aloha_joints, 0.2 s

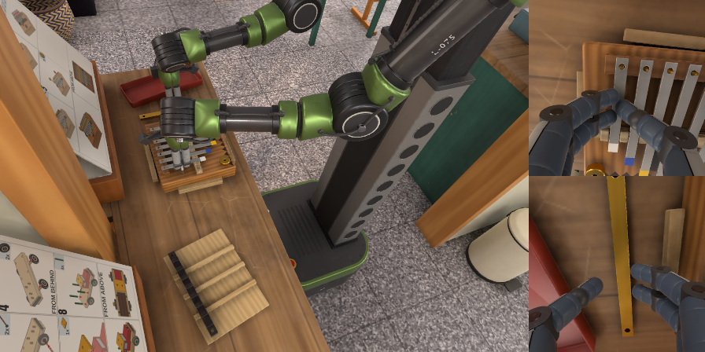R joints -3 6 78 -40 -87 -84, 498 -267 40, 0 0 -100, -2 100 0, 27, tips 0 -22 145, 12 22 147, -12 22 147. L joints -20 16 70 39 -74 103, 534 -15 73, 0 0 -100, 1 -100 0, 0, tips 0 7 146, 12 -6 147, -12 -7 147. Torso joints 814. Base. Camera 618 556 808, -30 -51 -81, -92 36 12
[-0.350, 0.285, 1.219, 0.678, -1.291, 1.806, 0.00, 0.000, 0.007, 0.146, 0.012, -0.006, 0.147, -0.012, -0.007, 0.147, -0.060, 0.112, 1.354, -0.700, -1.519, -1.474, 0.22, 0.000, -0.022, 0.145, 0.012, 0.022, 0.147, -0.012, 0.022, 0.147, 0.814, 0.000, 0.000, 0.000]

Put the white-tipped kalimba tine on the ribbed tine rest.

[-0.350, 0.286, 1.213, 0.679, -1.287, 1.802, 0.00, 0.000, 0.002, 0.143, 0.012, -0.001, 0.145, -0.012, -0.002, 0.145, 0.013, 0.124, 1.469, -0.699, -1.570, -1.613, 0.23, 0.000, -0.023, 0.145, 0.012, 0.022, 0.147, -0.012, 0.023, 0.146, 0.814, 0.000, 0.000, 0.000]
